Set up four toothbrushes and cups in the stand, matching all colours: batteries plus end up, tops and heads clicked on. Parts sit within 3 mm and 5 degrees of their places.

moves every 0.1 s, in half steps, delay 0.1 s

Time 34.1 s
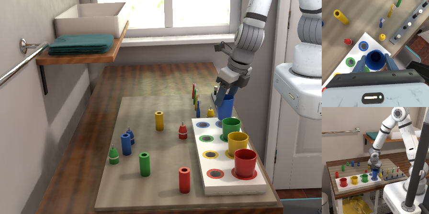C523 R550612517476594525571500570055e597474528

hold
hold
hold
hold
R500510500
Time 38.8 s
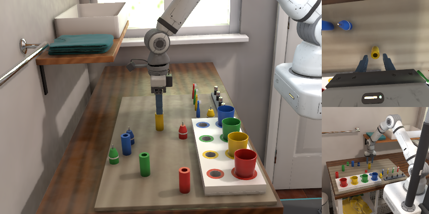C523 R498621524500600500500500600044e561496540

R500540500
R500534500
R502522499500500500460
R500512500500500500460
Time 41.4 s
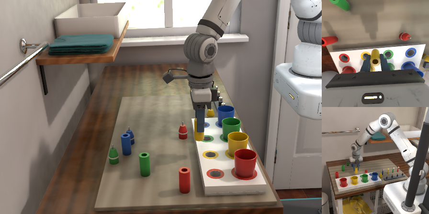C523 R529615475500600501500499600026e581490513

R523518463
R510516483
R503510497
R500504500
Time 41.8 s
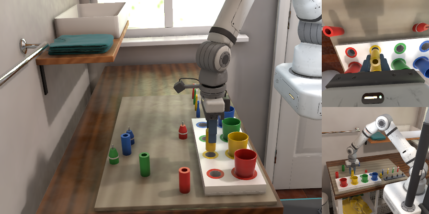C523 R533619468500600501500499600026e581492510

hold
hold
hold
R501510502
R501520502
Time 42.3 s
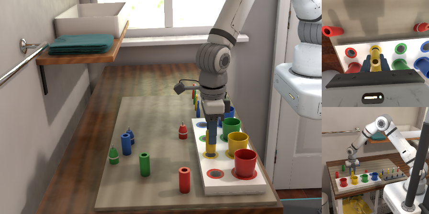C523 R533619468500600500500500600026e581492510

R500528500
R500528500
R500526500
R500522500
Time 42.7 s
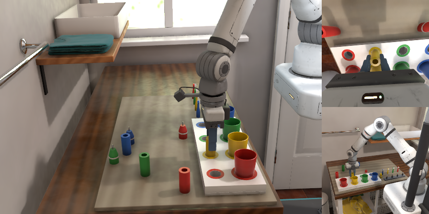C523 R534625468500600501500499600026e579495508

R500512500
hold
R500502500
hold
R500502500500500500516
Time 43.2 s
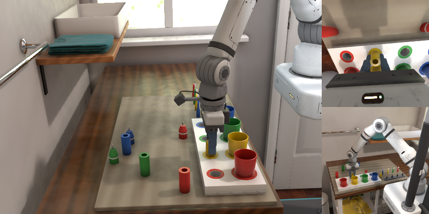C523 R533627468500600500500500600026e578496507

hold
hold
hold
hold
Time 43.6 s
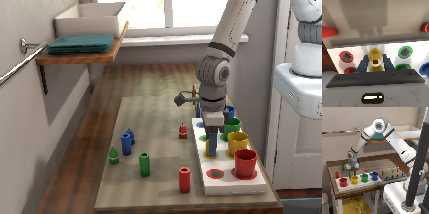C523 R533627468500600500500500600042e578496507

hold
R500482500
R500460500
R498430496
R494412492
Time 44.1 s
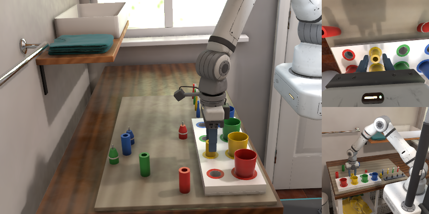C523 R533620468500600500500500600042e581492510

R487422482
R483450471500500500503
R468486448
R453514429
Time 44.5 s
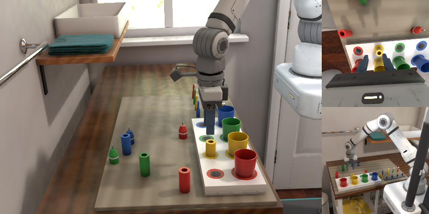C523 R529608462500600500500500600045e583490510

R442530414
R441532410
R446530417
R456528430
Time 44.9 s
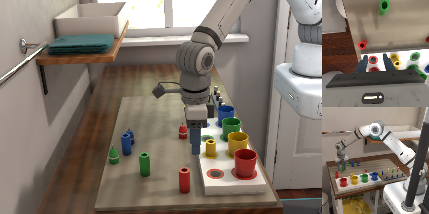C523 R518615444500600501500499600045e575507499

R471526454
R485522476
R495512493
hold
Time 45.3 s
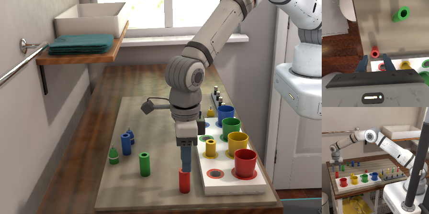C523 R514619437500600501500499600045e572516495

hold
hold
hold
R500510500
R500522500
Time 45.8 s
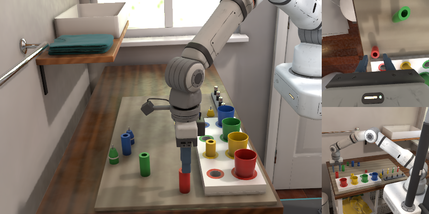C523 R513620437500600500500500600045e572516495

R500536500
R500542500
R500536500
R500522500500500500460
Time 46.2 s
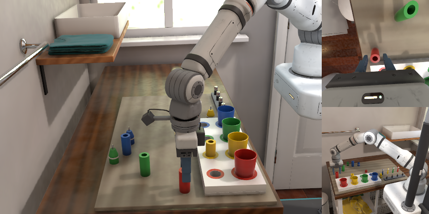C523 R513628437500600500500500600045e570520493

R500512500500500500460
R500506500500500500460
R500502500498500501466
hold
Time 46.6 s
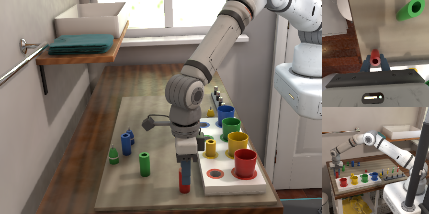C523 R513629437500600500500500600026e570521493

R500498500500500500500
hold
R500500500
hold
hold
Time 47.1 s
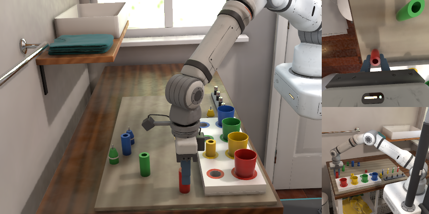C523 R513629437500600500500500600025e570521493

R500486500
R505472502
R521454508
R541446514
R562450521
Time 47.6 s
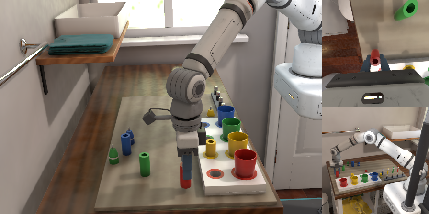C523 R515624438500600500500500600025e572517494

R578466527
R575486526
R560498522
R536510512
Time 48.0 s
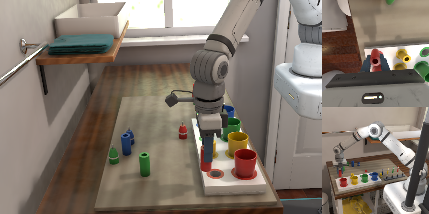C523 R531617444499600500500500600025e581501498

R515514504
R503512501
hold
R500500500
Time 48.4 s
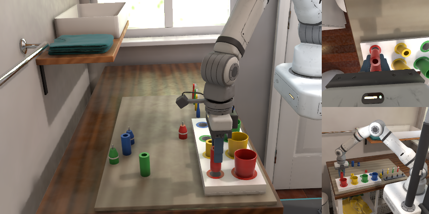C523 R534619445500600500500500600025e582501498

hold
hold
R500510500
R500520500
R500528500
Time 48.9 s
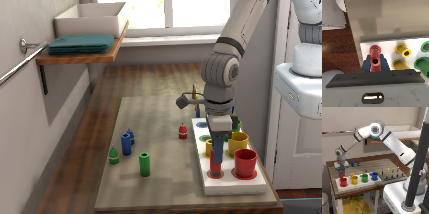C523 R534621445500600500500500600025e581502497

R500528500
R500526500
R500522500
R500512500
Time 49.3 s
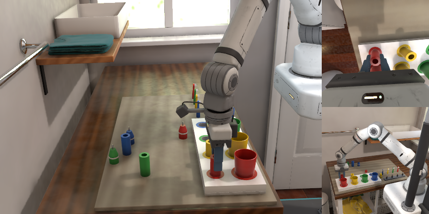C523 R534626445500600500500500600025e580505496

hold
hold
R500500500500500500516
hold
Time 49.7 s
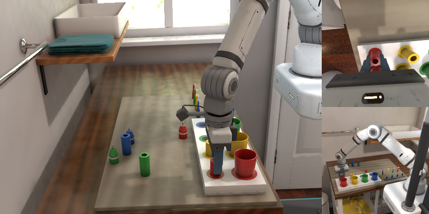C523 R534627445500600500500500600025e580505496

hold
hold
hold
hold
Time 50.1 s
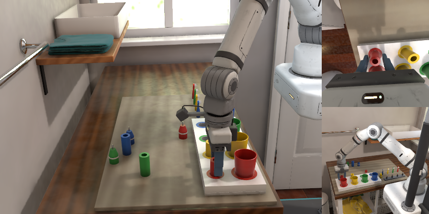C523 R534627445500600500500500600041e580505496

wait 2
R500484500
R498464501
R496436502
R491420504
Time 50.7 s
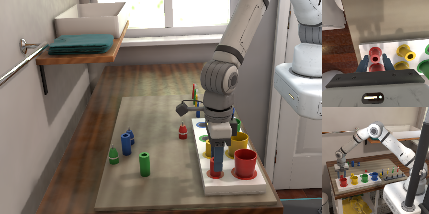C523 R533623445500600500500500600041e581503497

R479426507
R465450511500500500503
R441484515
R418506521
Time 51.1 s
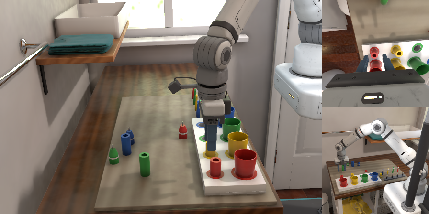C523 R526609447500600500500500600044e580499502

R401520529
R395520529
R395520529
R397520530
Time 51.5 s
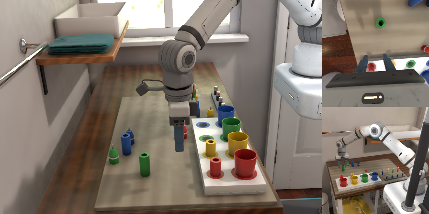C523 R505614452500600500500500600044e568510504

R407520528
R422520521
R451520513
R476518506
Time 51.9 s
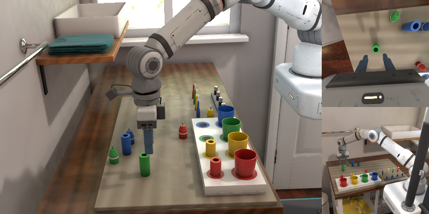C523 R489618457500600500500500600044e559522506

R494510501
hold
R500500500
hold
hold
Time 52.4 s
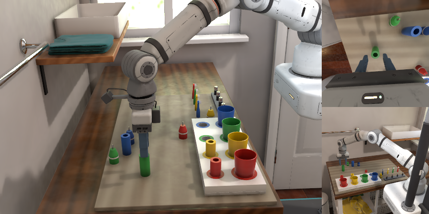C523 R488619457500600500500500600044e559524505

R500510500
R500522500
R500536500
R500542500
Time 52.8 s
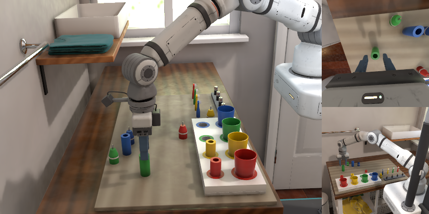C523 R488623457500600500500500600044e558526505

R500536500
R500524500500500500460
R500510500500500500460
R500504500500500500460
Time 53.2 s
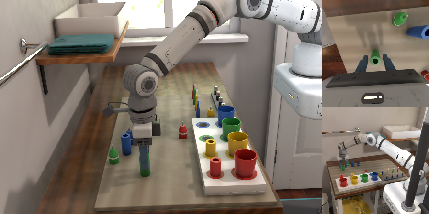C523 R488629457500600500500500600044e557529504

R500502500
R500500500500500500465
hold
hold
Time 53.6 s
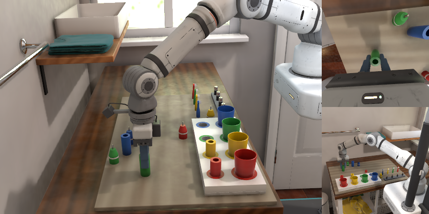C523 R488629457500600500500500600026e557529504

hold
R509490505
R519480513
R543474533
R567472551
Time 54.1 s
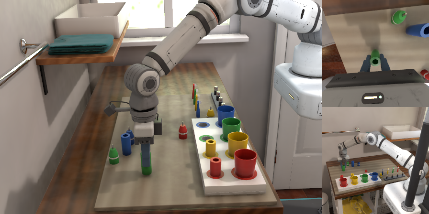C523 R490627459500600500500500600026e559522506

R585474563
R591474567
R590476570
R589476568
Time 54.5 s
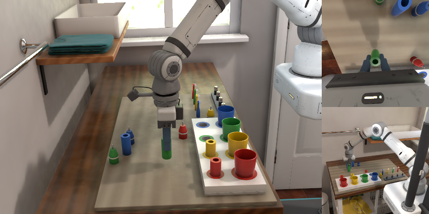C523 R507622472499600500500500600026e569501513

R589478568
R588478566
R581486560
R568494551
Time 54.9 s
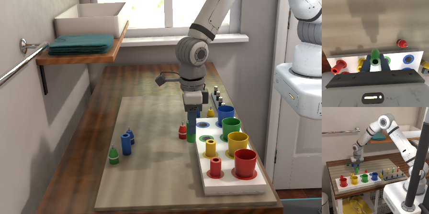C523 R525617486499600500500500600026e579487521

R542508532
R520514515
R507512506
hold
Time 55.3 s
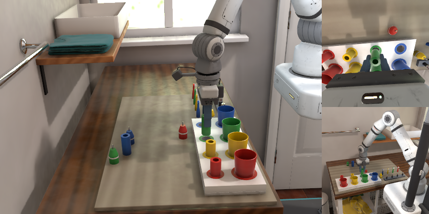C523 R533619492500600500500500600026e580485522

R500500500
hold
hold
hold
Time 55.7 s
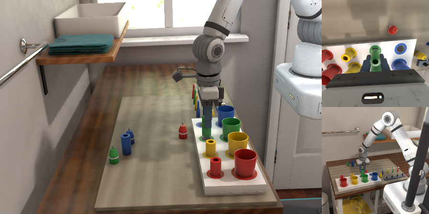C523 R533619492500600500500500600026e580485522

R500510500
R500520500
R500528500
R500528500
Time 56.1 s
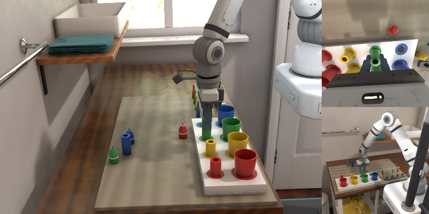C523 R533621492500600500500500600026e579487521

R500528500
R500522500
R500512500
hold
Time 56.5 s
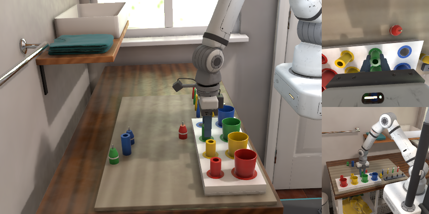C523 R533627492500600500500500600026e576490519

hold
R500500500500500500515
hold
hold
hold
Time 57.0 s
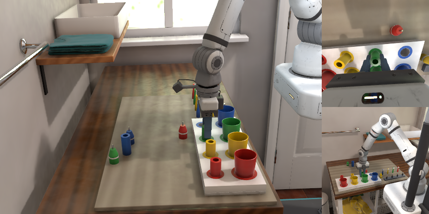C523 R533627492500600500500500600033e576490519

hold
hold
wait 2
R500484500
R500466500
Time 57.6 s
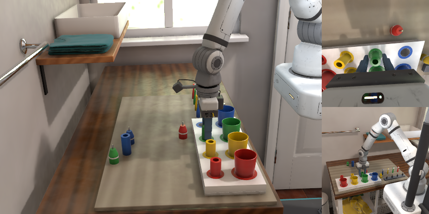C523 R533627492500600500500500600041e577489520

R496442500
R487430499500500500503
R468440497
R450466496
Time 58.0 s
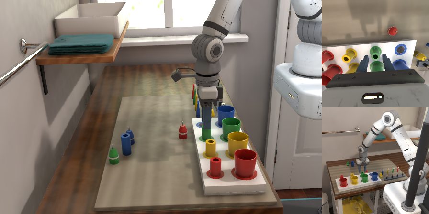C523 R531615492500600500500500600042e581484524

R425490494
R406504491
R395510490
R393510491
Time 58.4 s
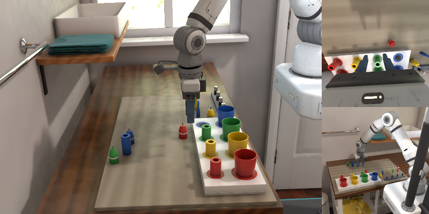C523 R515613490500600500500500600044e572492523

R393508491
R391508491
R390510490
R395510490
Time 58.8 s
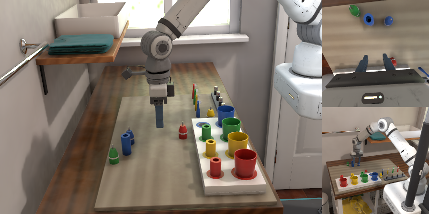C523 R492615488500600500500500600044e560506522

R408510490
R425512494
R453514497
R477516497
